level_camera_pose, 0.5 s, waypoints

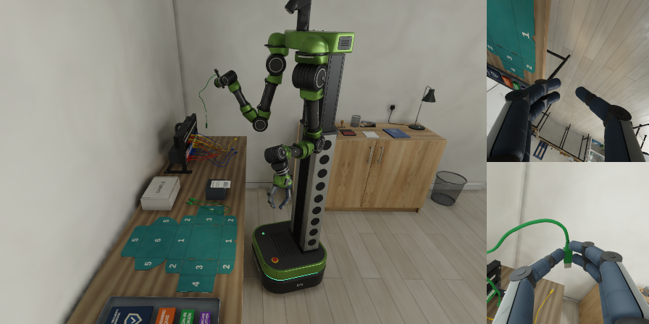R -154 354 1911, -2 9 100, 89 -46 6, 7, tips 0 -13 145, 12 10 146, -12 12 147. L 150 745 994, -24 88 -41, 93 33 16, 22, tips 0 20 146, 12 -19 147, -12 -19 147. Base. Camera 1706, 0 46 89, 100 1 0
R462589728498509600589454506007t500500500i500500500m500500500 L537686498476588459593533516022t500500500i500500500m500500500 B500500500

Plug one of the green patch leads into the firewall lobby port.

R469585755501551586600494502000t500515494i500490496m500486495 L538686499476588459593533516022
